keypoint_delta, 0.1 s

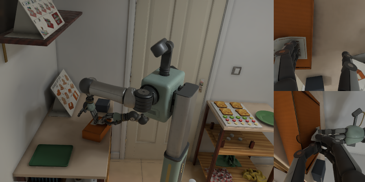R -169 1019 1524, -93 34 14, -33 -94 6, 0, tips 0 -4 144, 23 -2 144, 0 11 147, -23 2 144. L -297 1028 1558, -10 99 4, -96 -11 25, 126, tips 0 76 145, 23 -71 148, 0 -71 148, -23 -71 147. Base. Camera 1972, 4 44 90, 100 -8 0

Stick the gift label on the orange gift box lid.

R498498501501505499498496500t500497501i500503501m500502500r500504501 L506508497494496502493504501i500498499m500497499r500497499 B500500500
